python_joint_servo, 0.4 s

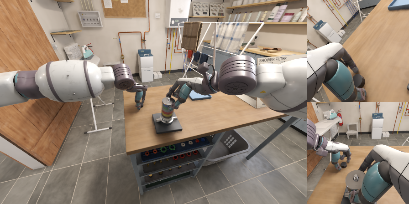R joints 125 67 -85 134 -112 52 -95, 625 -99 1000, -2 57 -82, 100 4 0, 34, tips 22 21 153, 21 94 154, 9 56 79. L joints 127 41 -96 109 60 -63 59, 773 46 883, -1 0 -100, -95 32 1, 30, tips 21 -23 153, 22 -93 154, 9 -54 93. Torso joints 323. Base. Camera 253 -5 1286, 80 -4 -60, -5 -100 0
right.servo_j([2.180, 1.174, -1.475, 2.338, -1.951, 0.899, -1.658])
right.gripper.move(0.034)
right.move_thumb(0.022, 0.021, 0.153)
right.move_index(0.021, 0.094, 0.154)
right.move_middle(0.009, 0.056, 0.079)
left.servo_j([2.214, 0.713, -1.677, 1.908, 1.045, -1.108, 1.022])
left.gripper.move(0.030)
left.move_thumb(0.021, -0.023, 0.153)
left.move_index(0.022, -0.093, 0.154)
left.move_middle(0.009, -0.054, 0.093)
torso.move(0.323)
base.move(0.000, 0.000, 0.000)

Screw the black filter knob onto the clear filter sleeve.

right.servo_j([2.181, 1.174, -1.474, 2.337, -1.946, 0.901, -1.659])
right.gripper.move(0.035)
right.move_thumb(0.022, 0.019, 0.153)
right.move_index(0.021, 0.095, 0.154)
left.servo_j([2.211, 0.713, -1.677, 1.910, 1.041, -1.107, 1.025])
left.gripper.move(0.024)
left.move_thumb(0.021, -0.027, 0.153)
left.move_index(0.022, -0.089, 0.154)
